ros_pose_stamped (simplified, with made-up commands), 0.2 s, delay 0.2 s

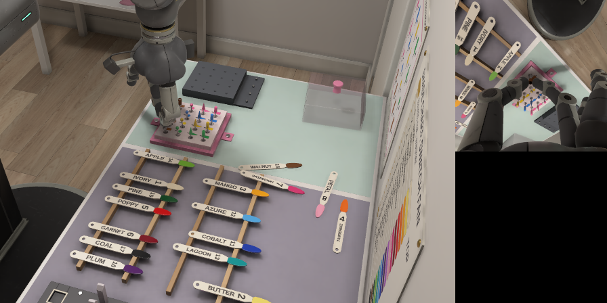R 473 30 73, -2 3 -100, -63 78 3, 6, tips 0 -17 176, 30 115 164, 0 12 178, -30 119 162. Base. Camera 799 -741 739, -18 71 -68, 96 26 3
pose: {position: {x: 0.4729, y: 0.0303, z: 0.0730}, orientation: {x: 0.332, y: -0.943, z: -0.016, w: 0.007}}
gripper: {position: 0.0057}
thumb: {thumb_x: 0.0000, thumb_y: -0.0168, thumb_z: 0.1755}
index: {index_x: 0.0303, index_y: 0.1153, index_z: 0.1642}
middle: {middle_x: 0.0000, middle_y: 0.0122, middle_z: 0.1779}
ring: {ring_x: -0.0303, ring_y: 0.1195, ring_z: 0.1617}
base: {forward: 0.0000, left: 0.0000, turn_left: 0.000}

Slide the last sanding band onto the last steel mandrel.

pose: {position: {x: 0.4734, y: 0.0306, z: 0.0647}, orientation: {x: 0.331, y: -0.943, z: -0.016, w: 0.006}}
gripper: {position: 0.0020}
thumb: {thumb_x: 0.0000, thumb_y: -0.0155, thumb_z: 0.1753}
index: {index_x: 0.0303, index_y: 0.1151, index_z: 0.1644}
middle: {middle_x: 0.0000, middle_y: 0.0100, middle_z: 0.1771}
ring: {ring_x: -0.0303, ring_y: 0.1200, ring_z: 0.1614}
